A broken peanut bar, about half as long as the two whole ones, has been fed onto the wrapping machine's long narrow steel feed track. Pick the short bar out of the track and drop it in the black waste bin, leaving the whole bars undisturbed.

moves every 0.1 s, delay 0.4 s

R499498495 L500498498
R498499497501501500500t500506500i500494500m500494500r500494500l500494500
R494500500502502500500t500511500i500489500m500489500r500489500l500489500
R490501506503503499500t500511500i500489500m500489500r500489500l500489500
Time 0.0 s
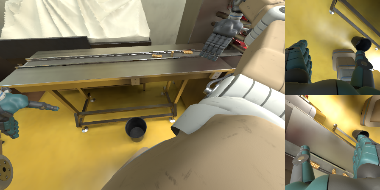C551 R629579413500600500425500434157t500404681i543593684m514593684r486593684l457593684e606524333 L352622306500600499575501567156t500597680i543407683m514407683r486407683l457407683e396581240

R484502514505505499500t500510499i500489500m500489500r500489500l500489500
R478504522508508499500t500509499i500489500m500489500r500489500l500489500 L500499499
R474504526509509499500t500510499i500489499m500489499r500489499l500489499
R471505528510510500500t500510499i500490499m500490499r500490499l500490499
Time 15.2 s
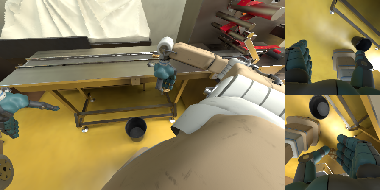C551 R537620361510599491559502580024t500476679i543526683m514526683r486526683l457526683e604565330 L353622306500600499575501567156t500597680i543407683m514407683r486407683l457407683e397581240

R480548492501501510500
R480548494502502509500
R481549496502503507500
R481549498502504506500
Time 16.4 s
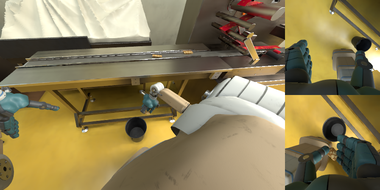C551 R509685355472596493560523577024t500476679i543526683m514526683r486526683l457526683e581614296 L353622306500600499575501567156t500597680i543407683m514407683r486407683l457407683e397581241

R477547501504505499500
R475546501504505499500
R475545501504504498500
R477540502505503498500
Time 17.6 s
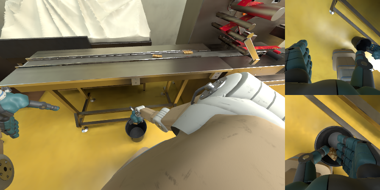C551 R482741356474596509571513569024t500476679i543526683m514526683r486526683l457526683e533617302 L353622306500600499575501567156t500597680i543407683m514407683r486407683l457407683e398581241

Rt500501500l500499500
R501496499t500501500i500500499m500500499r500500499l500501500
R501495499t500500499i500501500m500501500r500501500
R502494498t500499500i500502500m500502500r500502500l500502500
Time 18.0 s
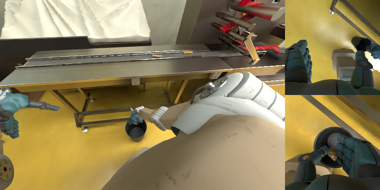C551 R481742356475596510572511569025t500476679i543526683m514526683r486526683l457526683e531617303 L353622306500600499575501567156t500597680i543407683m514407683r486407683l457407683e398581241

R502491498t500498500i500502500m500502500r500502500l500502500
R503486498t500496500i500504500m500504500r500504500l500504500
R505476497t500487501i500509500m500509500r500509500l500511500
R508466496t500480501i500514500m500514500r500514500l500517500
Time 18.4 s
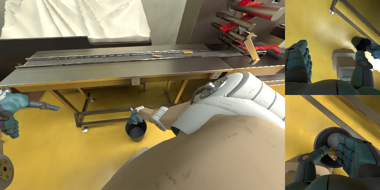C551 R482741357475596511572511569028t500474679i543528684m514527684r486527684l457528684e532617303 L353622306500600499575501567156t500597680i543407683m514407683r486407683l457407683e398581241

R509459496t500479501i500516500m500516500r500516500l500517500
R508458496l500511500
R507466496 L501499499
R504478497
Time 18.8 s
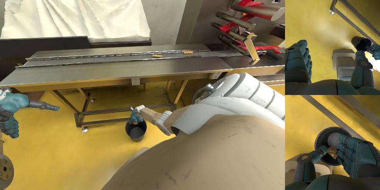C551 R483736356475596511572511569037t500470679i543532684m514532684r486532684l457532684e539621296 L353622306500600499575501567156t500597680i543407683m514407683r486407683l457407683e398581241

R502488498
hold
hold
hold
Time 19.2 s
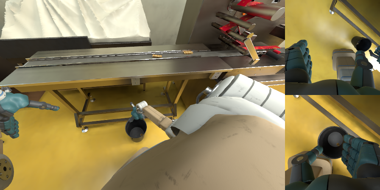C551 R486720355475596511572511569070t500452680i543547684m514547684r486547684l457547684e550623287 L353622306500600499575501567156t500597680i543407683m514407683r486407683l457407683e397581241

hold
hold
R500499501
R500499502
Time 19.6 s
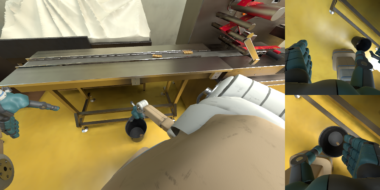C551 R487717354475596511572511569073t500449680i543548684m514548684r486548684l457548684e552624286 L353622306500600499575501567156t500597680i543407683m514407683r486407683l457407683e398581241

hold
hold
hold
hold
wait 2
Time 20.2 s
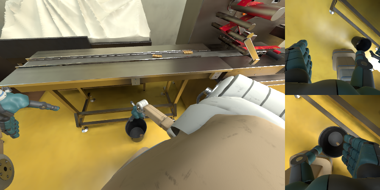C551 R487717355475596510572511569073t500449680i543548684m514548684r486548684l457548684e551623287 L353622306500600499575501567156t500597680i543407683m514407683r486407683l457407683e398581241

hold
hold
hold
hold
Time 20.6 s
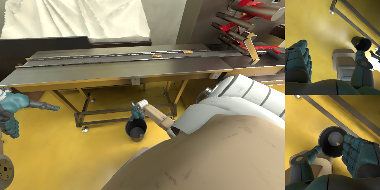C551 R487717355475596510572511569073t500449680i543548684m514548684r486548684l457548684e551623287 L353622306500600499575501567156t500597680i543407683m514407683r486407683l457407683e398581241

hold
hold
hold
hold
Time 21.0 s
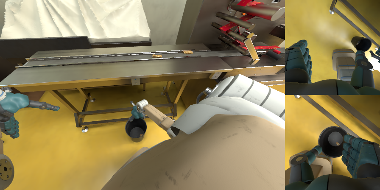C551 R487717355475596510572511569073t500449680i543548684m514548684r486548684l457548684e552623287 L353622306500600499575501567156t500597680i543407683m514407683r486407683l457407683e398581241

done
